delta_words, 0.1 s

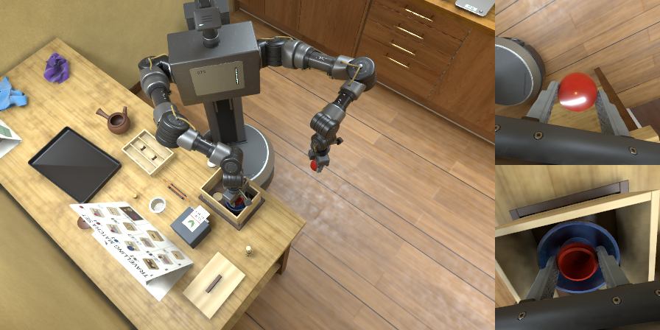R -110 1388 571, 0 100 0, -64 0 -77, 53. L 234 1389 728, 0 100 0, 19 0 -98, 53. Base. Camera 1453, -4 88 47, 100 5 0

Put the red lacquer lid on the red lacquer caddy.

R right 0 close 3 L right 0 close 4 B500500500
